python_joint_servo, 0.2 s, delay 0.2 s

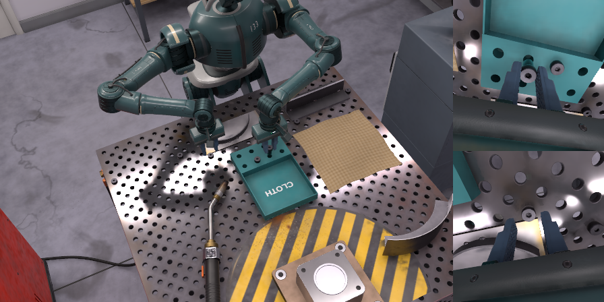R joints 106 61 -110 126 -87 81 -117, 361 -235 892, 0 -1 -100, 1 -100 1, 34. L joints 99 2 -97 73 -79 86 -109, 477 -56 933, 0 -1 -100, 1 -100 1, 21. Torso joints 332. Base. Camera 1464 -525 2322, -59 19 -79, 40 92 -8
right.servo_j([1.858, 1.062, -1.924, 2.204, -1.519, 1.415, -2.035])
right.gripper.move(0.034)
left.servo_j([1.731, 0.040, -1.686, 1.281, -1.384, 1.505, -1.906])
left.gripper.move(0.021)
torso.move(0.332)
base.move(0.000, 0.000, 0.000)

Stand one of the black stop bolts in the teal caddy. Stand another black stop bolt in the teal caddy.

right.servo_j([1.836, 1.058, -1.933, 2.198, -1.542, 1.397, -2.034])
left.servo_j([1.726, 0.041, -1.689, 1.281, -1.387, 1.501, -1.907])
left.gripper.move(0.015)
